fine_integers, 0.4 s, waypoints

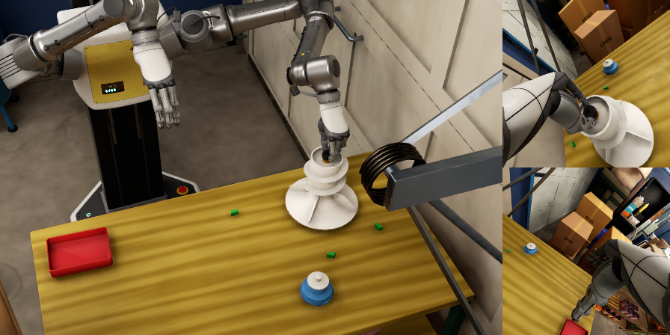R 615 12 527, 0 0 -100, 100 0 0, 104, tips 9 -10 133, 25 112 135, 7 113 135, -11 113 131. L 606 462 221, -1 0 -100, -100 2 1, 14, tips 15 -30 134, 17 -72 135, 7 -48 68, -11 -47 60. Base. Camera 1828 -244 1544, -66 26 -70, 35 94 1
61487,1209,52715,-22207,-22218,55,10370,876,-997,13307,2490,11224,13492,654,11267,13535,-1139,11307,13135,60594,46172,22103,22023,-22370,-103,1443,1511,-2978,13448,1717,-7249,13484,706,-4833,6790,-1085,-4659,5979,0,0,0

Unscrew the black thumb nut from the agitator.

61440,1154,52746,-22208,-22218,21,10370,877,-993,13308,2491,11222,13493,654,11266,13535,-1140,11305,13136,60598,46077,22276,22014,-22346,-162,1931,1456,-2546,13341,1719,-7761,13488,706,-4784,6935,-1081,-4576,6044,4,-5,-3
